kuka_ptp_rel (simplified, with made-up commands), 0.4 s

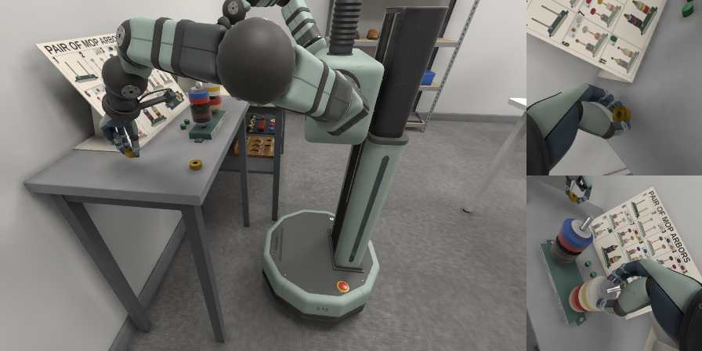R joints 148 29 69 116 58 -15 -22, 445 -55 967, 0 0 -100, 90 43 0, 34, tips 13 16 104, 21 62 105, 5 62 105, -8 36 47. L joints 135 55 53 98 52 -13 -68, 548 281 874, -1 1 -100, -91 42 1, 24, tips 12 -19 105, 20 -57 105, 5 -56 105, -8 -34 49. Torso joints 544. Base. Camera 177 740 1150, 9 -81 -57, -99 -11 0

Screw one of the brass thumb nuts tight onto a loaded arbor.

R: PTP_REL {A1 3.47, A2 1.82, A3 0.54, A4 -4.13, A5 1.14, A6 -6.27, A7 -3.00}
R: GRIP(51.7)
R: SET_thumb({thumb_x 0.0, thumb_y -9.4, thumb_z 0.0})
R: SET_index({index_x 0.1, index_y 8.2, index_z 0.1})
R: SET_middle({middle_x 0.0, middle_y 8.5, middle_z 0.0})
R: SET_ring({ring_x 0.0, ring_y -1.4, ring_z 5.0})
L: PTP_REL {A1 6.03, A2 -7.42, A3 4.93, A4 3.75, A5 4.85, A6 -2.77, A7 11.97}
L: GRIP(9.8)
L: SET_ring({ring_x -0.5, ring_y -1.0, ring_z -1.2})
